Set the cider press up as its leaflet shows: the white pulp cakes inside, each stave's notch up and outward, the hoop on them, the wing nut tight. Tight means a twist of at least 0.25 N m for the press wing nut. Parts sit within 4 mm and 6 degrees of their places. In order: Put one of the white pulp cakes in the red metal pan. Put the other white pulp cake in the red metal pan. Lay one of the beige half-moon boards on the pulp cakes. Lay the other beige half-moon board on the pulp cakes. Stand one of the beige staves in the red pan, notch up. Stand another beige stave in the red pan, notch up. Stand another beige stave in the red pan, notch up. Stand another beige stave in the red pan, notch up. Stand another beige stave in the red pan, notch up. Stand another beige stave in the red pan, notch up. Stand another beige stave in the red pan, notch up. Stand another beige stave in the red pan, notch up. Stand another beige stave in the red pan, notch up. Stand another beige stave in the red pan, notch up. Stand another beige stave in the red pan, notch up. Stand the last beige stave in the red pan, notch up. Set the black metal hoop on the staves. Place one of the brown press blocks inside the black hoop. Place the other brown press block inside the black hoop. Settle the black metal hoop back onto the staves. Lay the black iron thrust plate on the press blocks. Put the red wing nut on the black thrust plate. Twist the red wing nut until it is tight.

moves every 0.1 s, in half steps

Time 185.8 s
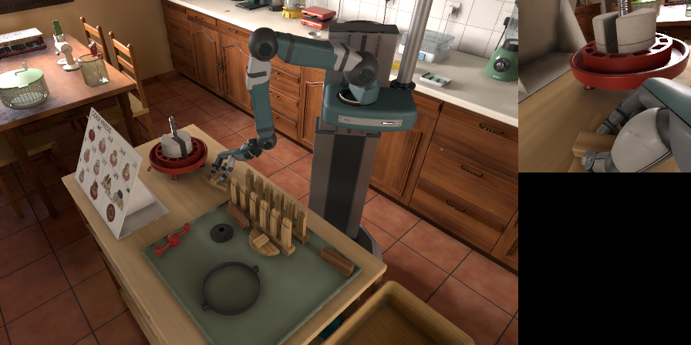C539 R458715511452566442423500563012t516528624i516565625m507545563e504595525

hold
R500498500
R500490500
R500476500
R501454503
R500432509500502500500
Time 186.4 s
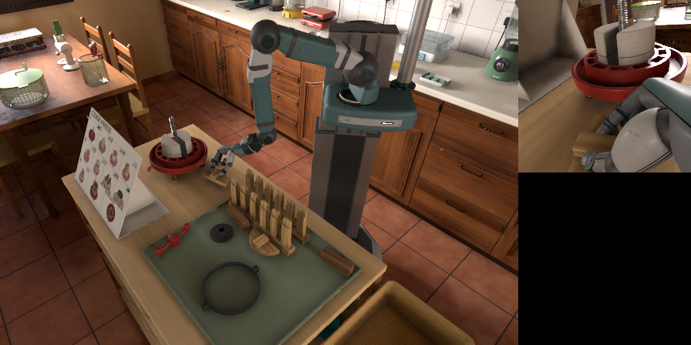C539 R458708512452566442423500564012t516528624i515565625m507545563e506589526

R499410520500504500500
R499394529500506500500t499507499
R497386539500510500500
R492388545498512499500
R471410550497512501500
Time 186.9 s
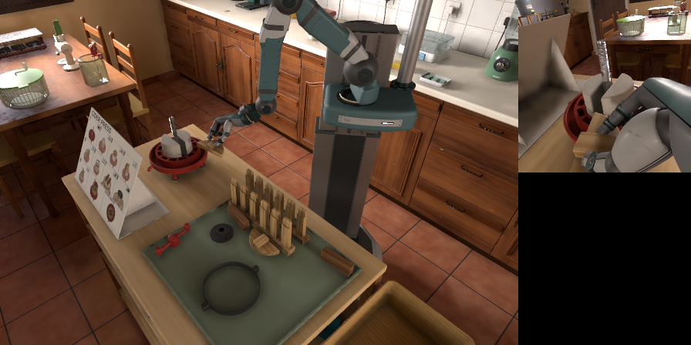C539 R456679522448566446429501570012t515528624i515565625m507545563e522562532

R447438558499512502500
R420468566500514500500
R405486574500514500500
R404498579500514500500
R414504577499514502500
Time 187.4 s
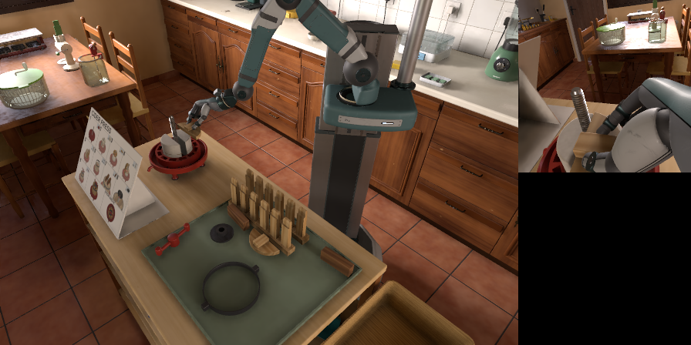C539 R433673541441565452438501579012t515528624i515565625m507545563e523561539

R438512562499510502500
R461520545500508500500
R481522524
R494520511
hold
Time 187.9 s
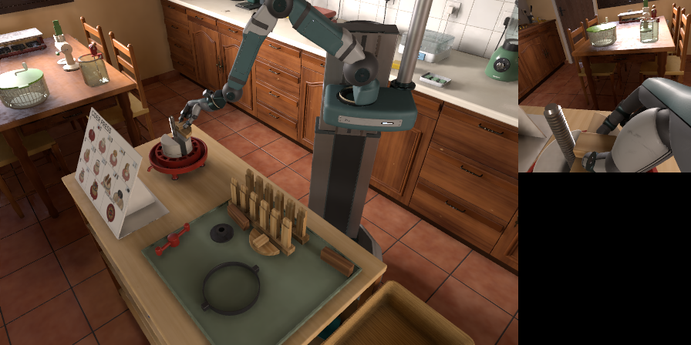C539 R425677548439565455442502581012t515528624i515565625m507545563e518568543

hold
R502500501t501508498
hold
hold
hold
R496502498498500499500
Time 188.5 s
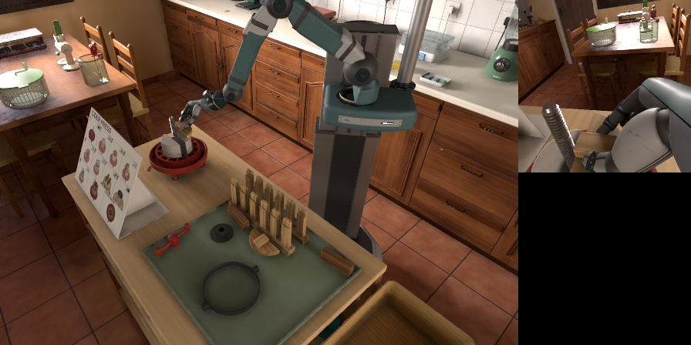C539 R425678548439565455442502581012t515528624i515565625m507545563e518568544

R494504495496502495500
R492506494493502492500
R494506495495502493500
R496504498
hold
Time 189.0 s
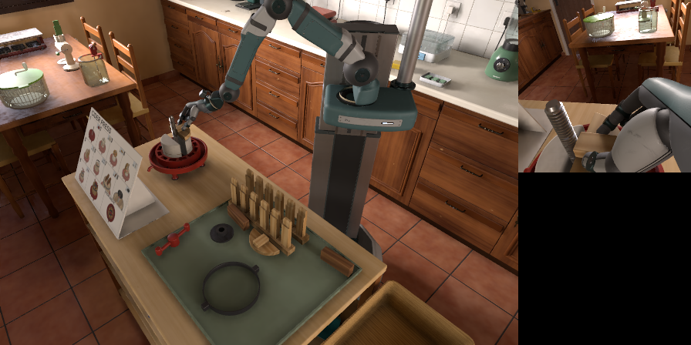C539 R423679547441566453443507582012t515528624i515565625m507545563e517569543

hold
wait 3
R500504500
R500508500498500499500
R500510500
R500510500500500500500
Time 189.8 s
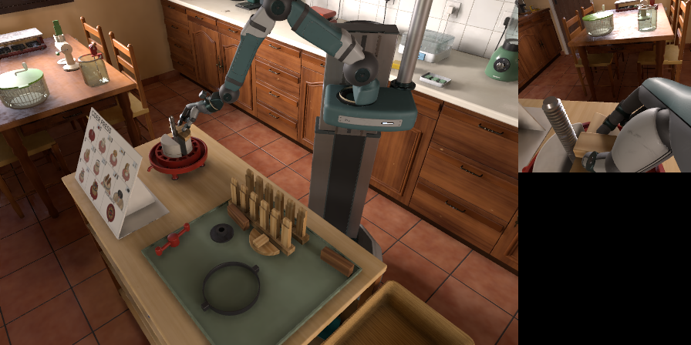C539 R423681547441566453443508582012t515528624i515565625m507545563e516570543

R500506500
R500504500
hold
Rt503508498i500494499
R500500500 B500500500
hold
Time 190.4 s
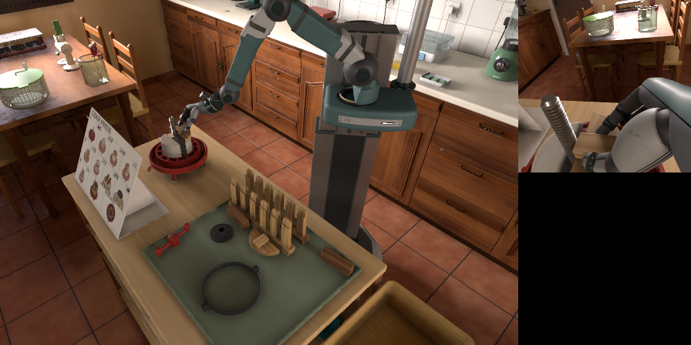C539 R423681547441566453443507582012t515527624i516564625m507545563e516570543

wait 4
Rt501505499i500497499
Rt500501500i500499500
Rt500498500i500502500
Rt500496500i500504500
hold
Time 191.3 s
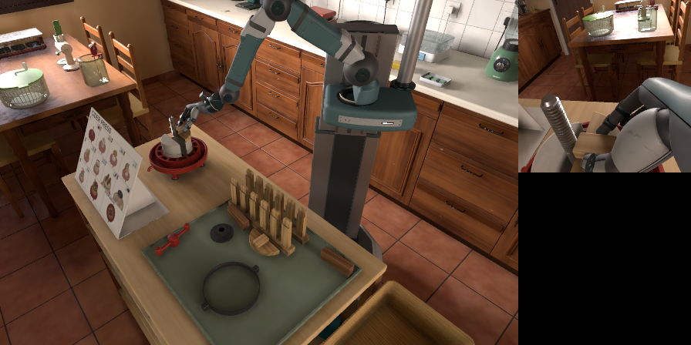C539 R423681547441566453443508582015t515525624i516565625m507545563e516570543

hold
hold
Ri499503501
R501494498
R501478498i499504501
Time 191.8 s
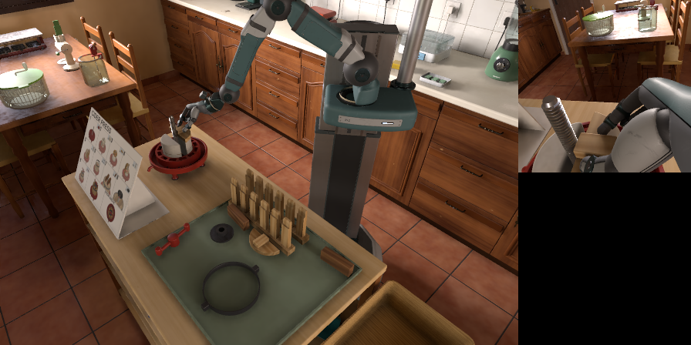C539 R424680547441566453443508582019t515523624i515569626m507545563e517570543

R498464499i500502500m500499502
R500458500m500499506
R500466500m500498507
Rt500501500i500499500m500500506
Rm500500505
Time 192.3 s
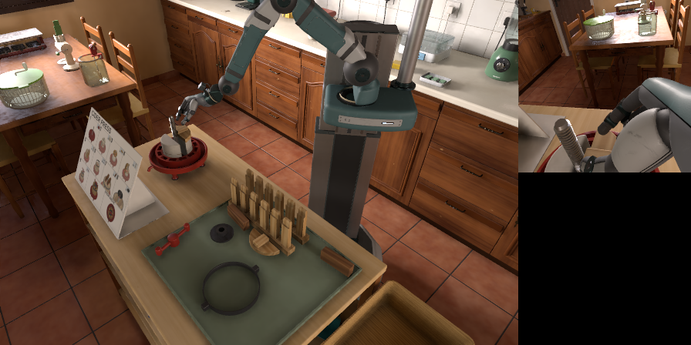C539 R423672547441566453443508582018t515523624i515570626m507543571e521564543

Rm500500502
Rm500500502
R506498492501498498500t500490500i500510500m500500502
R515498476502494496500t500485500i500515500
R530498452504490493500t500486500
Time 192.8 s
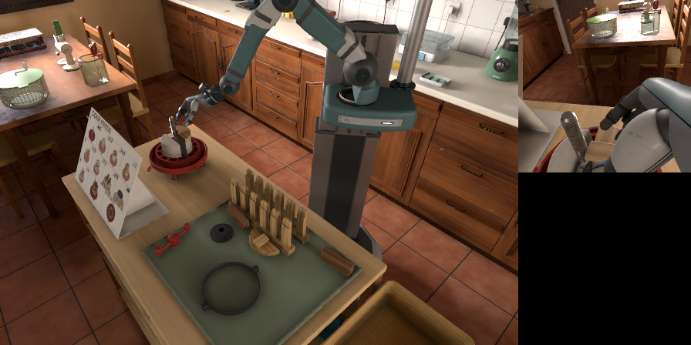C539 R426672544444568452441508580033t515514625i515581626m507543574e521563542

R548500426504484488500
R557498404506478485500
R559498388509472482500i500501500
R555498378510466481500
R547498371512464481500
